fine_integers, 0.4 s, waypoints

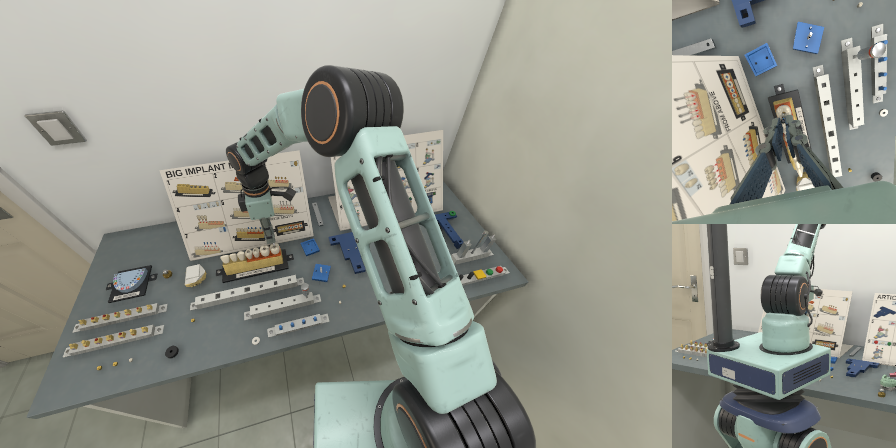R 509 317 130, 0 1 -100, -97 -24 0, 7. Base. Camera -1 133 741, 67 -2 -74, -3 -100 0
50874,31698,12983,-24648,19396,53,730,0,0,0

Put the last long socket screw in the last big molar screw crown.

50860,31733,12174,-24862,19579,267,0,3,14,0
